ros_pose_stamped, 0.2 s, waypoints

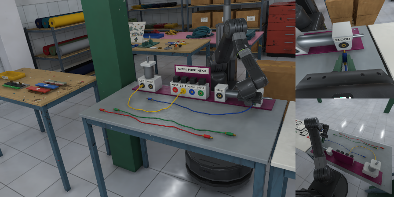R 426 328 62, -74 2 -68, 2 100 0, 14. Base. Camera 1736 579 684, -75 -53 -40, -54 83 -11
pose: {position: {x: 0.4256, y: 0.3275, z: 0.0620}, orientation: {x: -0.009, y: -0.915, z: -0.004, w: 0.402}}
gripper: {position: 0.0138}
base: {forward: 0.0000, left: 0.0000, turn_left: 0.000}

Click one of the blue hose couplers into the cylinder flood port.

pose: {position: {x: 0.4199, y: 0.3258, z: 0.0602}, orientation: {x: -0.003, y: -0.915, z: 0.000, w: 0.403}}
gripper: {position: 0.0003}
